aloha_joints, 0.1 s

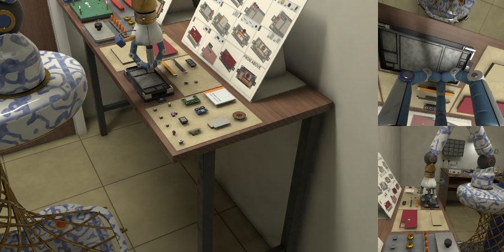R joints -10 30 -1 125 0 24 -66, 424 55 827, 0 -1 -100, 26 96 -1, 1, tips 0 -9 133, 8 4 133, -7 4 133. Torso joints 526. Base. Camera 36 -980 1436, 36 72 -60, 89 -45 -2
[-0.176, 0.531, -0.022, 2.187, 0.009, 0.424, -1.155, 0.01, 0.000, -0.009, 0.133, 0.008, 0.004, 0.133, -0.007, 0.004, 0.133, 0.526, 0.000, 0.000, 0.000]

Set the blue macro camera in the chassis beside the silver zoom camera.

[-0.176, 0.531, -0.022, 2.187, 0.009, 0.424, -1.155, 0.03, 0.000, -0.010, 0.133, 0.009, 0.005, 0.133, -0.009, 0.005, 0.133, 0.526, 0.000, 0.000, 0.000]
